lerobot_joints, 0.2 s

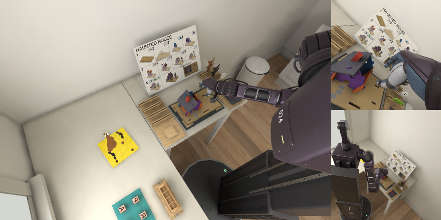R joints -34 15 12 114 -21 -51 56, 277 -360 170, 11 -16 -98, 71 -68 18, 25, tips 13 13 104, 13 65 105, 5 37 62, -9 35 54, -18 32 49. Torso joints 926. Base. Camera 353 242 921, 10 -50 -86, -97 -25 3
{"j1.pos": -33.8, "j2.pos": 14.9, "j3.pos": 11.6, "j4.pos": 114.0, "j5.pos": -20.8, "j6.pos": -50.5, "j7.pos": 55.6, "grip.pos": 31, "thumb_x.pos": 12.6, "thumb_y.pos": 13.2, "thumb_z.pos": 104.3, "index_x.pos": 12.9, "index_y.pos": 65.1, "index_z.pos": 105.4, "middle_x.pos": 5.1, "middle_y.pos": 36.7, "middle_z.pos": 62.2, "ring_x.pos": -8.7, "ring_y.pos": 34.7, "ring_z.pos": 54.5, "little_x.pos": -17.7, "little_y.pos": 32.5, "little_z.pos": 49.4, "t1.pos": 926.0, "forward.pos": 0.0, "left.pos": 0.0, "turn_left.pos": 0.0}

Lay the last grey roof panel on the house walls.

{"j1.pos": -40.5, "j2.pos": 12.0, "j3.pos": 16.6, "j4.pos": 109.5, "j5.pos": -29.0, "j6.pos": -38.8, "j7.pos": 60.7, "grip.pos": 31, "thumb_x.pos": 12.6, "thumb_y.pos": 13.3, "thumb_z.pos": 104.3, "index_x.pos": 12.2, "index_y.pos": 65.4, "index_z.pos": 104.7, "middle_x.pos": 5.2, "middle_y.pos": 36.2, "middle_z.pos": 62.6, "ring_x.pos": -8.7, "ring_y.pos": 33.7, "ring_z.pos": 55.4, "little_x.pos": -17.4, "little_y.pos": 32.5, "little_z.pos": 49.7, "t1.pos": 925.1, "forward.pos": 0.0, "left.pos": 0.0, "turn_left.pos": 0.0}
